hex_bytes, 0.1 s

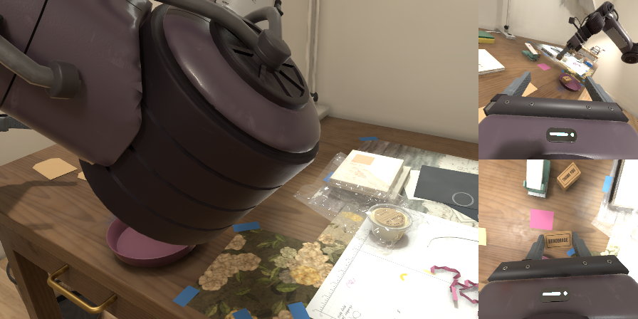R -20 259 546, 12 94 32, 95 -1 -32, 53. L -357 222 587, 100 7 -5, -2 -36 -93, 110. Camera 1107, -1 45 89, 100 3 0

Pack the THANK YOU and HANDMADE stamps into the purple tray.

73076979C7C57F48B59BC800805803800800800000
